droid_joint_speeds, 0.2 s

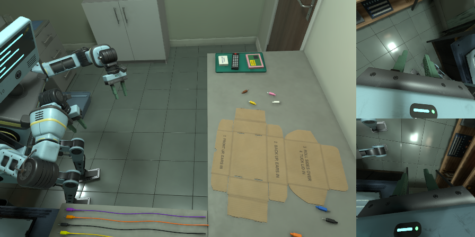R joints 141 41 -77 129 -74 100 -7, 397 -146 120, 12 1 -99, 99 12 12, 42. L joints 123 23 -65 82 -84 86 5, 597 32 117, 6 -49 -87, -82 -52 24, 42. Torso joints 248. Base. Camera 820 -892 927, 4 65 -76, 98 -17 -9

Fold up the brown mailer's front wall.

[0.00, 0.01, 0.00, 0.01, 0.00, 0.00, 0.00, 0.62, 0.00, 0.00, 0.00, 0.01, 0.00, 0.00, 0.01, 0.62, 0.000, 0.094, 0.013, -0.07]
